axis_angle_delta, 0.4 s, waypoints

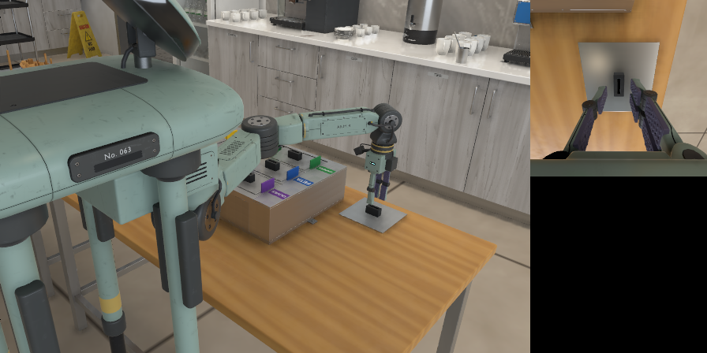R 873 -64 70, 0 0 -100, 100 1 0, 38. Base. Camera -278 -676 750, 66 61 -44, 68 -73 2

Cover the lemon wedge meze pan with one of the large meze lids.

position: 0.0 0.0 -3.3; rotation: -0.97 0.23 0.00 0.5
base: 0.0 0.0 0.0
